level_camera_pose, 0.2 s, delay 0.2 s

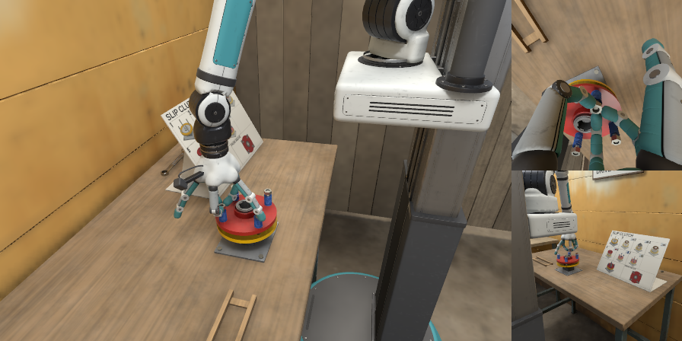R -101 470 621, 0 100 0, 11 0 99, 15, tips 0 -16 133, 97 -31 141, 9 12 132, -9 12 133, -98 -31 140. Base. Camera 591, -2 51 86, 100 4 0
R475617405500600500511500599015t500500500i500500500m500500500r500500500l500500500 B500500500

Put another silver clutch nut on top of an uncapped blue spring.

R475618405500600500570500572000t500502499i501500499m498498498r502498498l499500500
